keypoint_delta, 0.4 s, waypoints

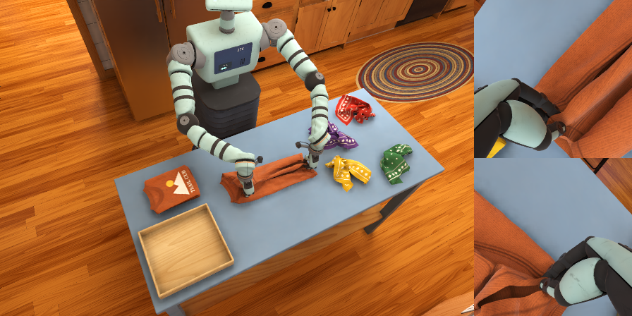R 74 1205 667, -14 90 42, 28 44 -85, 0, tips 15 39 102, 16 48 105, 3 41 102. L 353 1221 820, -23 84 50, -36 -55 76, 0, tips 14 -38 101, 18 -48 105, 3 -45 103. Base. Camera 2098, 2 82 57, 100 -3 0

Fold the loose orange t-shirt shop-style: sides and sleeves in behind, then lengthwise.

R486504489518504500513503498t501519490i500482492m500496498 L500500500t503482490i498517493m500503498 B500500500
